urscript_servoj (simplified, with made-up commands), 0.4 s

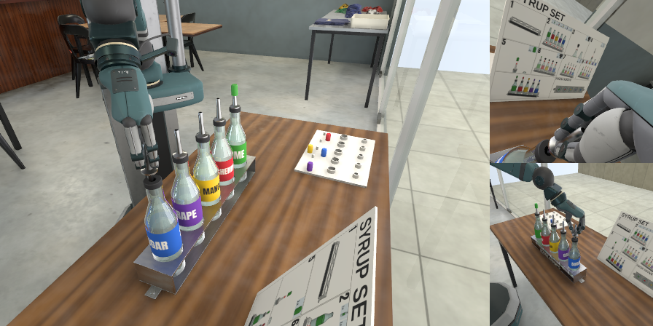R joints 11 31 81 31 0, 713 -117 264, 1 0 -100, 98 -20 1, 0, tips 15 40 124, 24 55 126, 5 53 124. Torso joints 549. Base. Camera 1135 -167 506, -74 40 -54, 47 88 -1
servoj([0.2004, 0.5367, 1.4082, 0.5437, -0.0033])
rq_move(255)
set_thumb([0.015, 0.040, 0.124])
set_index([0.024, 0.055, 0.126])
set_middle([0.005, 0.053, 0.124])
set_torso([0.549])
set_base([0.000, 0.000, 0.0000])

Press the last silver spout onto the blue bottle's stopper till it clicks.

servoj([0.1996, 0.5326, 1.3968, 0.5662, -0.0027])
rq_move(254)
set_thumb([0.016, 0.050, 0.121])
set_index([0.022, 0.049, 0.123])
set_middle([0.006, 0.051, 0.123])
set_base([0.000, 0.000, -0.0002])
